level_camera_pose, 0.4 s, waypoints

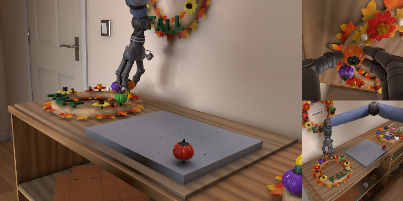R -86 266 1378, -17 98 13, -58 0 -81, 42, tips 0 -34 176, 15 31 178, -15 31 178. Camera 372, 1 24 97, 100 -3 0
R478566594483598513442500419042t500500500i500500500m500500500

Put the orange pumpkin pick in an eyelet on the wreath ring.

R478568595483598513442500418027t500505499i500497499m500495499
